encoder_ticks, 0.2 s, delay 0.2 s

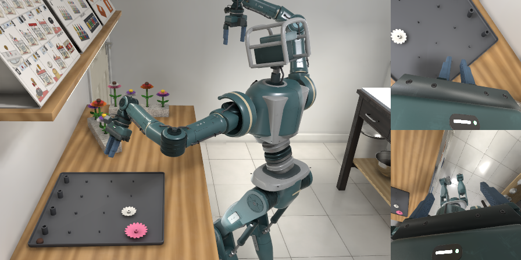R joints 160 15 -131 67 -26 108 -143, 395 -132 485, 0 0 -100, 0 -100 0, 110. L joints 100 98 -94 105 -118 99 93, 324 623 145, 0 48 -88, 100 1 0, 22. Torso joints 386. Base. Camera -841 1236 899, 66 -61 -45, -66 -75 4
3866,2217,559,2810,1751,3280,423,110,3184,3165,981,3241,701,3172,3110,22,386,0,0,2048

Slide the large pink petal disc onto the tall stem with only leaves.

3866,2217,559,2811,1751,3279,423,110,3206,3256,911,3247,673,3183,3226,22,387,0,0,2048
